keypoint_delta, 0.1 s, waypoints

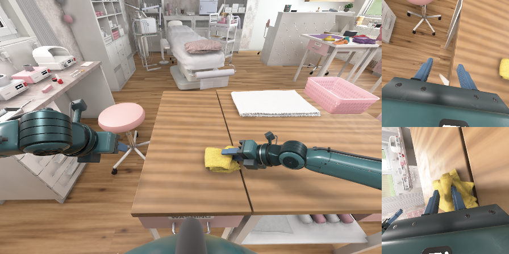R 137 442 365, -66 58 48, 66 75 0, 30. L -234 341 305, 2 82 57, 100 -2 0, 60. Base. Head 0 40. Camera 1281, 0 64 77, 100 0 0

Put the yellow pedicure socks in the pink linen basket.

R507498495501499501501499501 L500500500 B500500500 E498500
